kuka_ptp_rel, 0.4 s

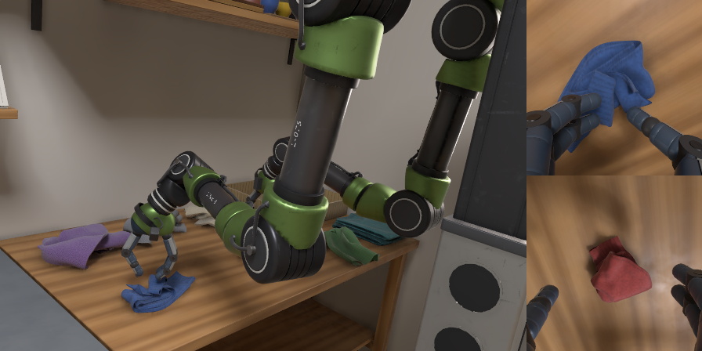R joints -3 -1 107 -7 -66 -169, 526 -214 99, 0 0 -100, -99 14 0, 116, tips 0 -67 145, 12 67 147, -12 67 147. L joints -16 3 97 -37 -83 -114, 509 165 62, 0 0 -100, 63 78 0, 26, tips 0 21 144, 12 -21 146, -12 -21 146. Torso joints 697. Base. Camera -266 745 533, 63 -74 -23, -74 -66 13

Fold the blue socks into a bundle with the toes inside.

R: GRIP(116.3)
L: PTP_REL {A1 -0.15, A2 0.21, A3 -3.43, A4 -0.40, A5 2.28, A6 2.43}
L: GRIP(14.7)
L: SET_thumb({thumb_x 0.0, thumb_y -3.8, thumb_z -1.5})
L: SET_index({index_x 0.0, index_y 3.8, index_z -1.3})
L: SET_middle({middle_x 0.0, middle_y 3.0, middle_z -1.3})
